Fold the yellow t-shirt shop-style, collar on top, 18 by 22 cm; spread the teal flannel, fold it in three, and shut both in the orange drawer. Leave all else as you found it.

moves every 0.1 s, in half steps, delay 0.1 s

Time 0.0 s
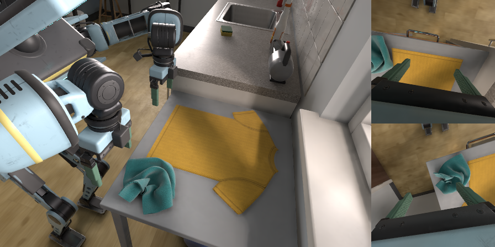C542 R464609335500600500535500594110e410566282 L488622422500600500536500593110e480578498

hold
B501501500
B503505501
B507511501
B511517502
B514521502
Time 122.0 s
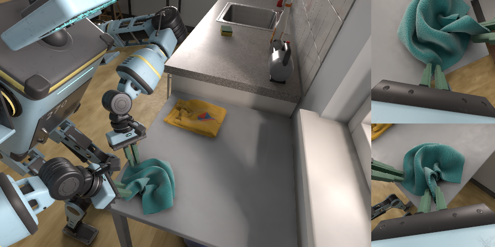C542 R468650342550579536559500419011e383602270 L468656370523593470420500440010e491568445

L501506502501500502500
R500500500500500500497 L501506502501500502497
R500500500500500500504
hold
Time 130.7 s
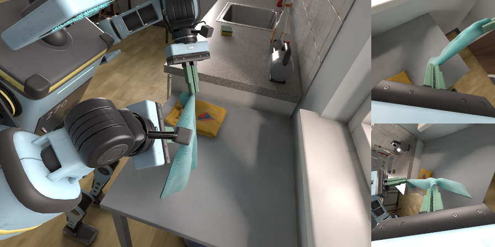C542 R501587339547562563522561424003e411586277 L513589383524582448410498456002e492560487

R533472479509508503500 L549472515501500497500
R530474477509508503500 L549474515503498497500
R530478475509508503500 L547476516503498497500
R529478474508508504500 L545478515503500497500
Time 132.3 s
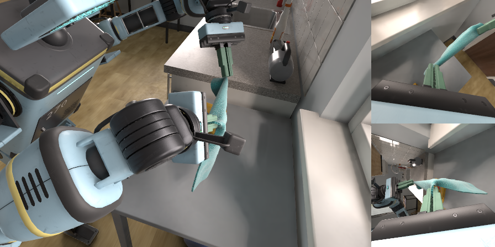C542 R518575339549549572512578438003e424584285 L532575383523577441408498462002e493561483

hold
hold
hold
hold
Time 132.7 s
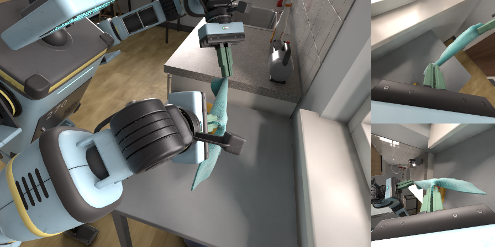C542 R518575339549549572512578438003e424584285 L532575383523577441408498462002e493561483

hold
hold
hold
hold
hold
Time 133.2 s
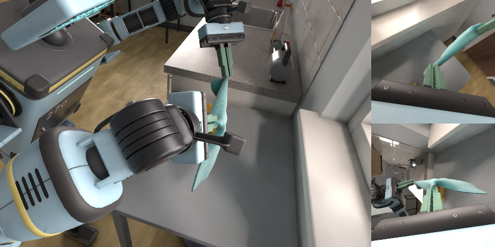C542 R518575339549549572512578438003e424584285 L532575383523577441408498462002e494561483

hold
hold
hold
hold
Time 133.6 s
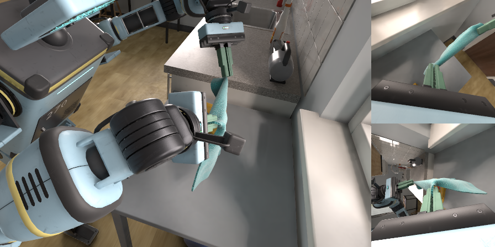C542 R518575339549549572512578438003e424584285 L532575383523577441408498462002e494561483

R506510473 L520508510e497494497
R518518473 L528514501e498496488
R525526473 L530520496
R525528475 L530522494
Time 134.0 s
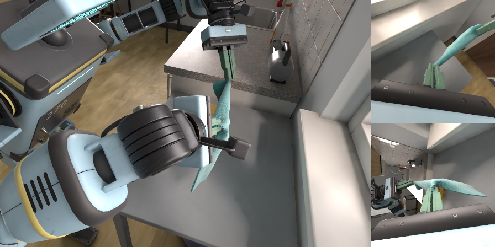C542 R521577338550549571512578438003e426585285 L535577382523578441408498461002e494561481

R524528477494502500500 L527522493
R523530482 L526522489
R522532484 L523524488
R522536484 L520526489
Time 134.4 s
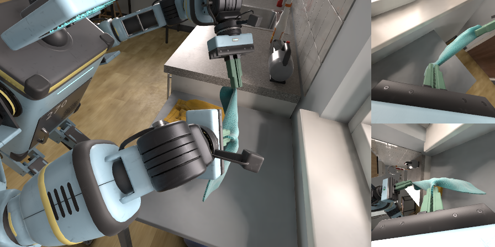C542 R526582336550550571512576437003e429586288 L539580379524578442408499461002e495563476

R519538487 L516528491
R515538489496502501500 L513530494
R511540490 L509530495
R510544491496502499500 L505532496
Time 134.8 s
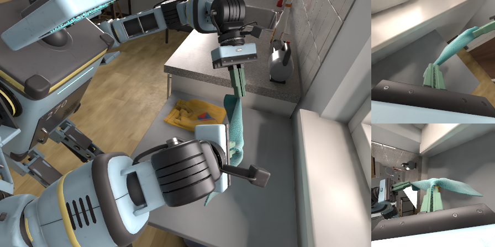C542 R530589334550551570511576436003e431589289 L543586376524579443408499460002e496566474

R508548491e496514495 L506534498
R506548492496500499500 L504534499
R506548492 L504536499
R504550492496502499500 L503538501
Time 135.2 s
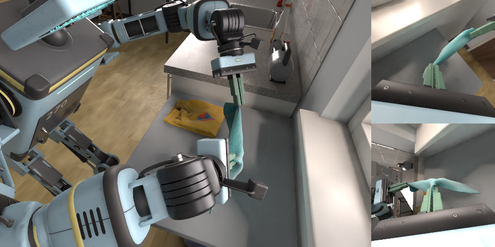C542 R532597334550552569512575435003e431593289 L543592375524579443408500460002e497569474

R501550496496502499500 L501538502
R496548495494500500500 L498538501
R489546497 L489542504504498501500
R479544501 L479544507
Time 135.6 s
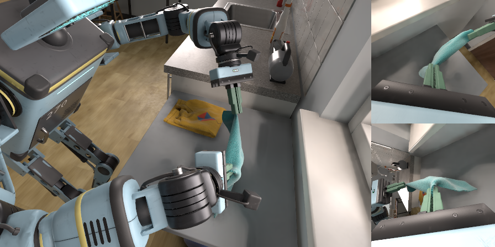C542 R532608334551553568512573433003e430597288 L543601375524579443408500460002e498572476

R470542504496502501500 L472542511504500501500
R464540506494502500500 L466544513e500506525
R461540509 L463544514503500501500e498500526
R461542509496500499500 L463544514504500501500e498504526
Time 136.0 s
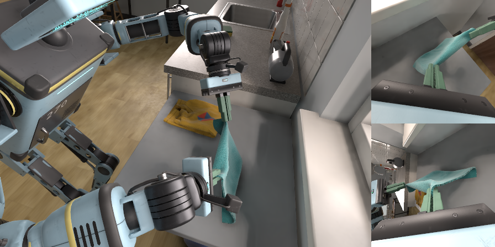C542 R526616336551555566512572432003e425601284 L537610377524580445408500460002e498574480

R460542507 L463544514
R462542506494500500500 L463546514505498503500
R463542508 L463546514
R461542509494500500500 L461546515
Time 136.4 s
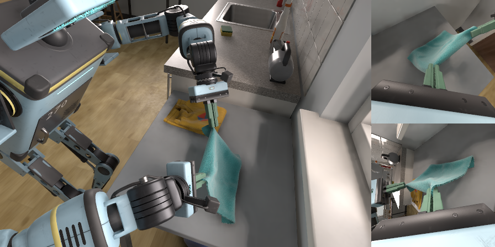C542 R518623338552556565512570430003e418604280 L529618380523581446409499459002e498576484

R458542507 L459546516504500501500
R459540509496500501500 L459546516
R459540509494500500500 L460544513
R459538509 L461544515504500501500
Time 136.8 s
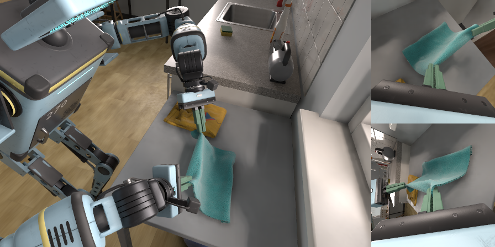C542 R511630340552557564512569429003e411606277 L522626382523582447409500460002e498578488

R461536509496500499500e471498489 L461542515505500503500e501504508
R461536509496500499500 L463540514e499504504
R461534509 L463538514504500501500
R461534509496500501500 L463536514505500503500
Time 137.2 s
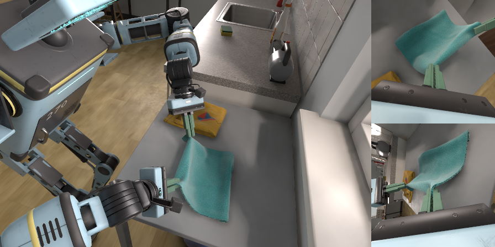C542 R502639343552558563513567427003e405606275 L513636385522583449409500460002e498580490

R462532506496500499500 L464536512505500503500
R465530507496500499500 L466536511504500501500
R465528507 L466534513504500501500
R466526507496500499500 L468530513504500501500
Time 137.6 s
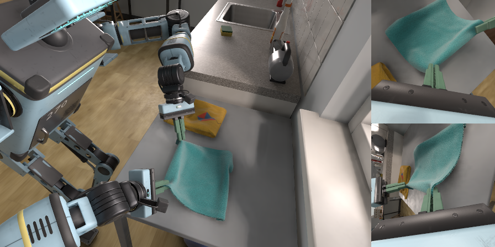C542 R495644346552559562513566426003e400608274 L506643388521584451408500460002e498582491

R468524506 L470528512504500501500
R472522505496500501500 L472528511e501504497
R474518504496500501500 L474526511503500501500
R474516504 L476522510503500501500
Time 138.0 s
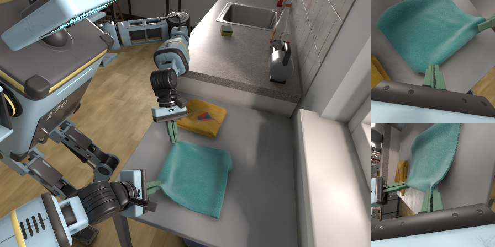C542 R489649348552560561513565425003e396608273 L500648390521585452408500460002e499584491

R476514504496500499500 L478522509
R478514503 L480520509504500501500
R480512502 L482520508
R482510502 L484516508
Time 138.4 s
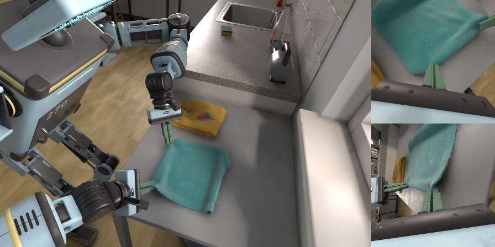C542 R485651349552560560513564424003e394609272 L496652391520586453408500460002e499586491

R487506500 L489512506503500501500
L495506504
hold
hold
R497502497496498499510 L499502503502498499510
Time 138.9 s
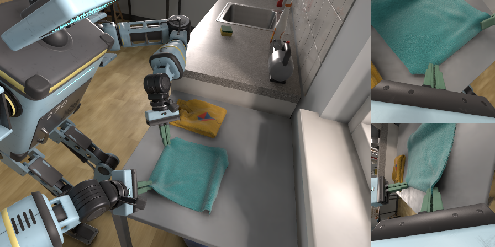C542 R483652349552560560513564424003e392609272 L494654392520586454408500460002e499588491

R497502497496498499509
R497502499498500501500
hold
hold
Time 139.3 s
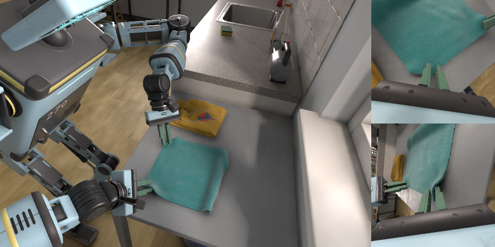C542 R483652349552561559513563423012e392609272 L494654392520587454409500459012e499588491

hold
R500500500500500500508 L499500498500500500510
hold
hold
hold
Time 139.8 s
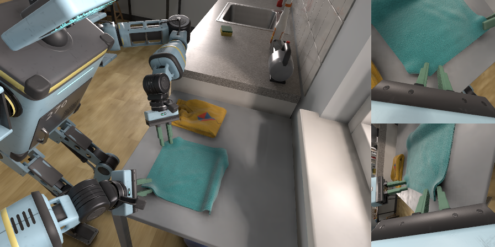C542 R483652349552561559513563423020e392609272 L494654392520587454409500459022e499587490

R493494492 L497494505
R477482476 L495484510
R471472470497498499503 L494476513500502500504
R477472476496494499500 L494474513e494478515
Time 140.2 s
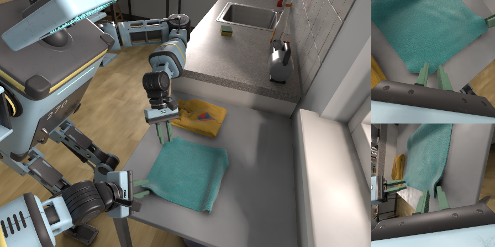C542 R480650346552562559513563423021e389607271 L493652393520587454409500459023e499587491

R489474485491490499500 L499474511503506501500
R497476491487486498500 L503476508505510503500
R496478495482482497500 L503480508507512502500
R499476496480480498500 L503476508507514502500
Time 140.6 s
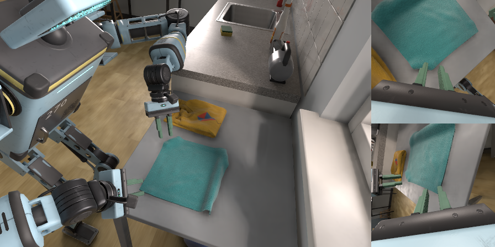C542 R478644343548566558521556420023e385604271 L493646395517588455407500465026e498582494

R501478496480480498504 L503476508507514502503
R503480495480480498500 L504478505505514503500
R504482494480480498500 L506480504505514503500
R509484495480482498500 L507484502507514502500
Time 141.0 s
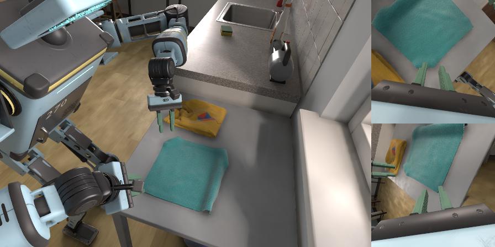C542 R478640342541573555534544417027e389602271 L493641397511590458403500474029e497579495

R511488494482482497500 L509486501506514500500
R512492492482482497500 L508488499504512501500e498490494
R512494492484484497503e527490504 L509490497505510503500e500490494
R514498491485486499500 L509494497505510503500e501494489
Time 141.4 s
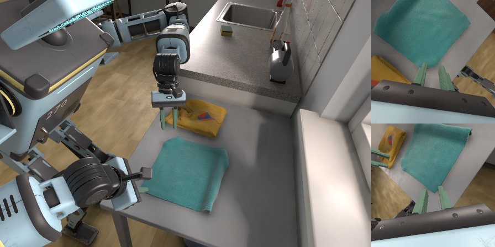C542 R480638340535579550546531417027e395600272 L495639397507592461401500484029e496577495

R513498494489490499500 L508494497503508501500
hold
hold
L500500500
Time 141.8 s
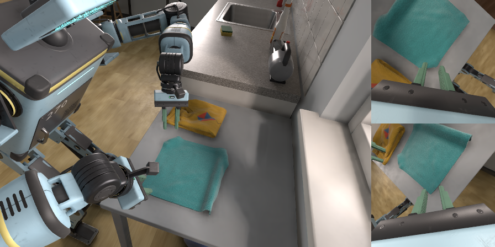C542 R482637339533582547551526418030e399599273 L497638396504593463401499488029e496576494

hold
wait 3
R515504495499494496500 L519502500497502499500
R530506488499490492500 L535504499494506500500
R539506485499486492500 L548506499492508501500
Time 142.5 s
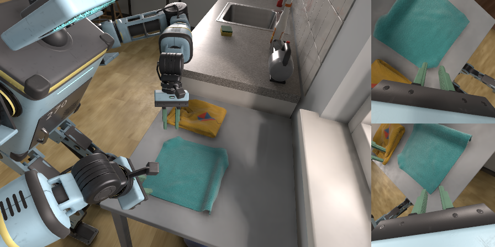C542 R483637339533582547552525419030e399599273 L498638396504592462401500489029e496577494

R543506484499484492500 L552508498490510501500
R547506482501484489500 L556506496489510499500
R549508482500484487500 L558506498489510499500
R551508481500482487500 L561506499487510500500
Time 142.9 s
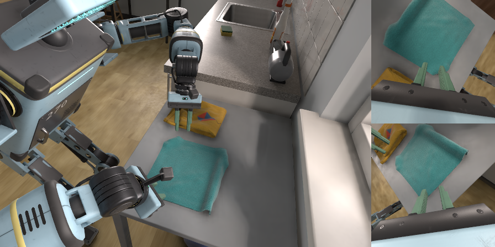C542 R491639336533580550561522424030e404601274 L507639396501590456400498495029e497582497

R553508481498482488500 L563506498487510500500
R554508480500482487500 L565506498487510500500
R553508481500480487500 L565506498487512500500e505524490
R553508481500480487500 L565508498487512500500
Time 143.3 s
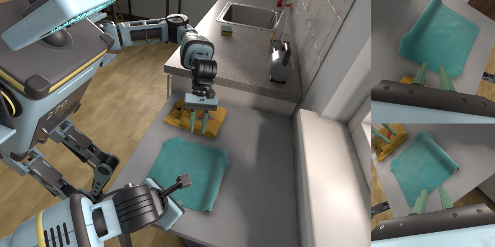C542 R503640331533576555574515435030e412605277 L522640395497585448400498503029e498589497

R553508482498482488500 L565506498487512500500
R551508481499482490500 L561506499489510499500
R549506482499482490500 L558506498489510499500
R547506482501484489500 L556506496490510501500
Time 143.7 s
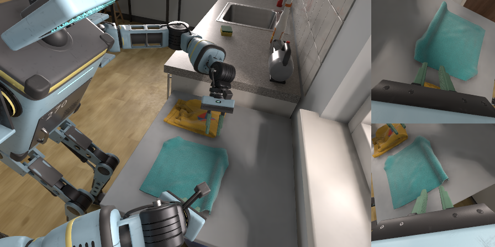C542 R515642328531574560584509446030e422607283 L536641395492580441401499512029e499595493

R543506484501486489500 L552506498490510501500
R539508485499486490500 L548504499491508499500
R534506489499488492500 L542504499491506499500
R521502493498492494500 L525502498
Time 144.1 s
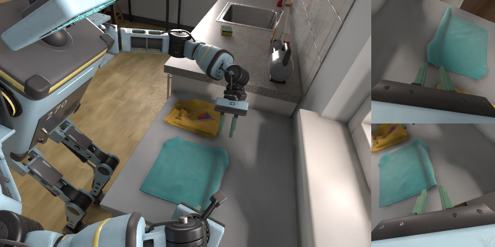C542 R523643324529571564589503455030e431609290 L546643395487576436402499519029e500600486

hold
hold
hold
hold
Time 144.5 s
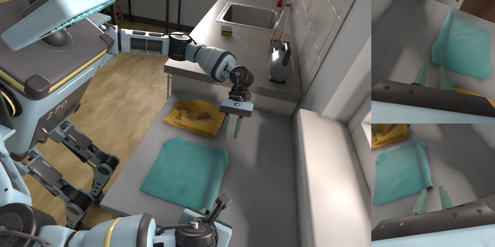C542 R527644323529571564591500460030e434609292 L550643394486574434402500521029e501601483

hold
R504498505499510503500 L498500494503492501503
R506498511497520505504e492488488 L498500488507482502504
R507496515496524506500 L497500484509476501500
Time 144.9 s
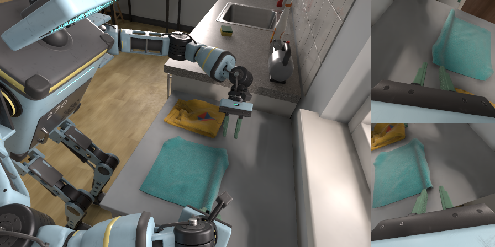C542 R527644324531572562589501455030e433609292 L550643394488575435401499517033e501601483

R507496515494524508500 L496500482509474501500
R508498516492526509500 L498500482509474503500
R508498516492530509504 L498500482509472503505
R508500516492530509500 L496500482509470503500
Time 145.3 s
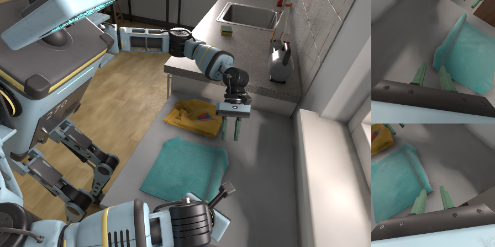C542 R529643327537577552579503439038e432605290 L549643390499579439400497498038e501597484

R508500516492530509500 L496502482511468503500e500464487
R508500516492532509500 L498502482511468503500
R507498515492534509505 L499502484511468503505
R507500515493534511500 L497502484511466503500
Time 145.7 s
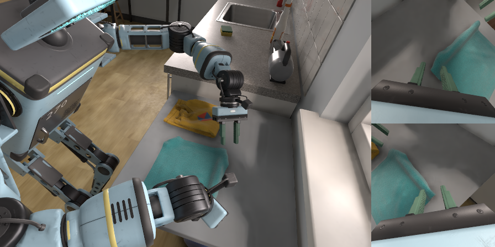C542 R530643331543582538563504422043e432601289 L549643386511584447403496474043e501590481

R507500515491536511500 L497500484511464503500
R506502513491536511500 L499500485511464503500
R506500513491534511505 L498500486511464503505
R506500511493534511500 L498502488511464503500
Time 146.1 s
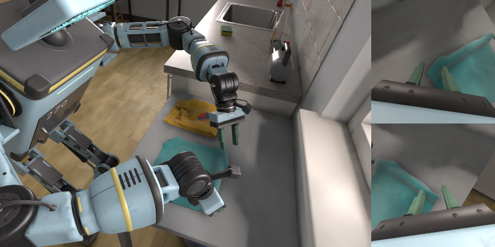C542 R531643334544587522540503408048e436597292 L548644383522588458414497450048e500584475

R506500511492536509500 L499502490512466504500
R503502509495536510500 L499502490510466505500
R503504509497534511503 L497504491509466508503
R503506509500532513500 L497506491507468508500
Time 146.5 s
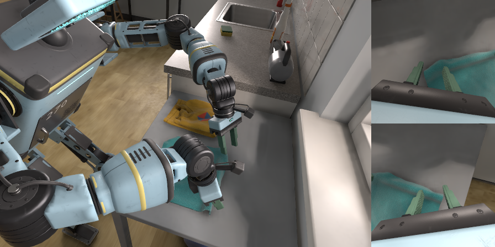C542 R532644336540591507515501401051e441593297 L548644381527592472429499429051e499580466

R504506511501532510500e525484530 L497508491505468509500
R501508510501532510500e522486529 L497510492505468509500
R500510506499530511500e522496529 L497510492506470506500
R500512506499528511500 L498512494506472506500
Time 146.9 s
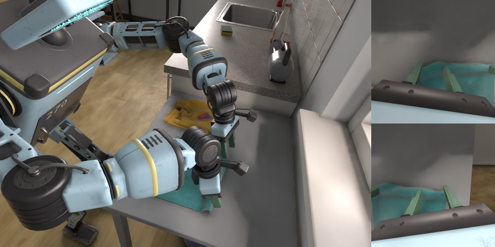C542 R533645338533594498491501400051e445590303 L547646379527595482448499414051e498579458

R502510506501526508503 L498512494504474507503
R502508506501524508500 L499510496504476507500
R499508504500522506500 L499510496504480505500
L499506496501488502500
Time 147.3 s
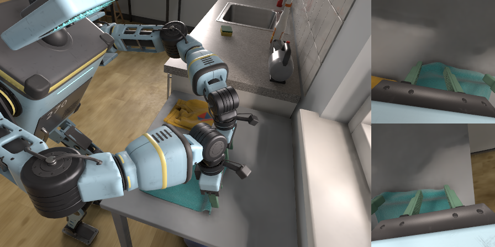C542 R533647339526596493472500404054e449591309 L547648378525596491465500406054e497581450

R500502500501504502500
L500498500500500500500
R501500502
hold
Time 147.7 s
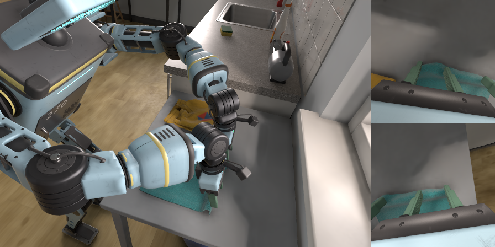C542 R533648339524597492469500405054e450591311 L547649378525597492469500405054e496582449

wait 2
R498504501 L498506501
R496510501 L498510501
R494514502 L496514501
R494514502 L494514502
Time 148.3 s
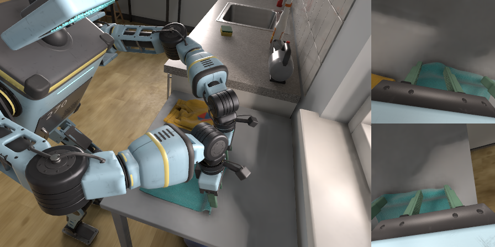C542 R533648340524597492469500405054e450591310 L547649378524597492468500405054e496582449

R492514503 L492514503
R491514503 L492512503
R488514502 L491512503
R490514501 L491512505
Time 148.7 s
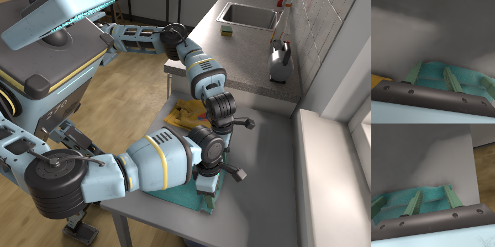C542 R531652340524597492469500405054e450593309 L545653378525597491468500405054e497583450

R492514503 L491512505
R494514502 L492512503
R496514501 L494512502
R498512501 L496512501
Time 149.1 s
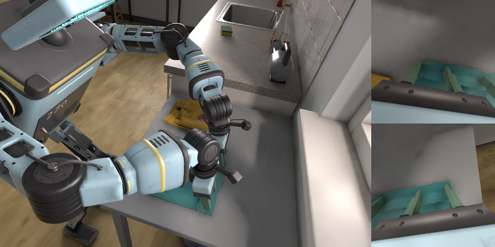C542 R529655341524597492469500405054e449594308 L543655379525597491468500405054e497583451

L498510501
Le499496496
hold
R500504500
